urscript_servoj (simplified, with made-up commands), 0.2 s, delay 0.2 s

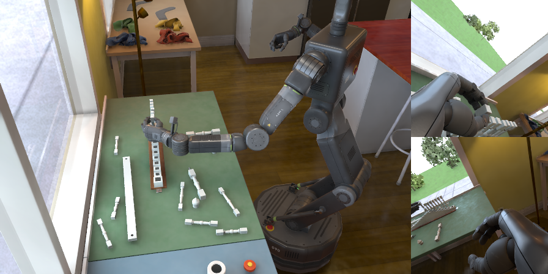R joints 0 52 17 105 111 -76 14, 371 -293 1077, -22 84 -50, 97 25 0, 24, tips 15 27 124, 24 66 125, 6 66 125, -10 40 66, -22 39 59. L joints 18 37 25 56 109 -47 0, 550 550 998, 69 -72 -7, -72 -70 0, 10, tips 15 -34 124, 24 -59 126, 6 -59 125, -10 -42 56, -22 -42 51. Torso joints 376. Base. Camera -415 1511 1893, 46 -66 -59, -82 -58 0
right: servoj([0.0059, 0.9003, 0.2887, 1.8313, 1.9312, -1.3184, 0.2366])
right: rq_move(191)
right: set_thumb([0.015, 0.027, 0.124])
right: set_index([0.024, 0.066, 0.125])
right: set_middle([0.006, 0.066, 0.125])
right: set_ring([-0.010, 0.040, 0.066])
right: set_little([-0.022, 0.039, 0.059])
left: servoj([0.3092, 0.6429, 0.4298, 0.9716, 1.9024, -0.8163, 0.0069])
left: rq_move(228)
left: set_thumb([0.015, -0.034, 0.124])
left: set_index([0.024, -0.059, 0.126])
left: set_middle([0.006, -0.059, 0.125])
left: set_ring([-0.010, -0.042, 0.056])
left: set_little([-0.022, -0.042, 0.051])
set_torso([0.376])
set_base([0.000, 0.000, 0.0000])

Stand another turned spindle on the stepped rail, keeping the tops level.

right: rq_move(190)
right: set_thumb([0.016, 0.027, 0.124])
right: set_index([0.024, 0.067, 0.125])
right: set_middle([0.006, 0.067, 0.125])
right: set_little([-0.021, 0.039, 0.058])
left: servoj([0.2939, 0.6273, 0.4330, 0.9821, 1.8921, -0.7892, 0.0100])
left: rq_move(255)
left: set_thumb([0.016, -0.053, 0.118])
left: set_index([0.022, -0.048, 0.122])
left: set_middle([0.006, -0.050, 0.121])
left: set_ring([-0.010, -0.043, 0.055])
